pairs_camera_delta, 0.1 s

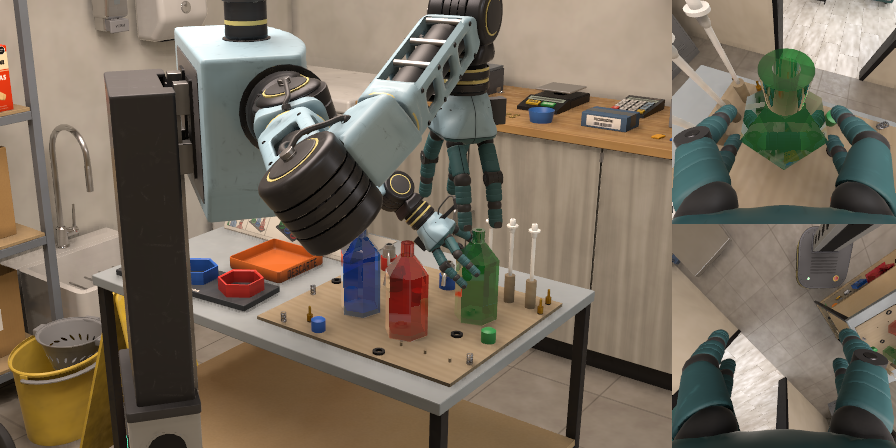R 147 -27 1143, 1 94 33, -26 -32 91, 112, tips 19 -66 131, 19 66 131, -19 66 131, -19 -66 131. L 277 85 1920, 73 69 -4, -34 31 -89, 98, tips 19 57 131, 19 -57 131, -19 -57 131, -19 57 131. Base. Camera 839, -1 -94 -33

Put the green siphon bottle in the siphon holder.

R: position x=+0 y=+0 z=+0 | L: position x=+2 y=+3 z=+0 rotation rx=+0.1 ry=-0.1 rz=+0.0 grip=+1 thumb thumb_x=+0 thumb_y=+0 thumb_z=+0 index index_x=+0 index_y=+0 index_z=+0 middle middle_x=+0 middle_y=+0 middle_z=+0 ring ring_x=+0 ring_y=+0 ring_z=+0
